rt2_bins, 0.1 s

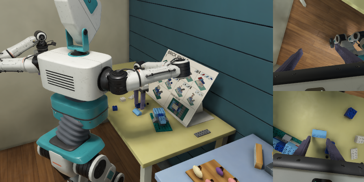R 385 -169 838, 0 0 -100, 50 87 0, 61. L 220 440 973, 0 0 -100, 0 -100 0, 128. Base. Camera -715 -742 1569, 78 42 -45, 48 -88 1

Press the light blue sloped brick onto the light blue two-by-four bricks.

0 126 130 123 128 128 128 133 128 128 128 128 128 128 0 128 128 128
